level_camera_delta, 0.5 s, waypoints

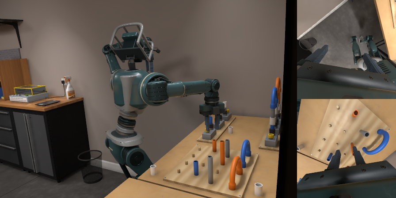R 280 410 1150, 0 100 -1, 97 0 23, 38. L -4 173 1861, 0 100 -1, 25 -1 -97, 110. Base. Camera 585, -2 21 98, 100 8 0

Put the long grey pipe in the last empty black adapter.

R439520308499500500500 L500500500 B500500500
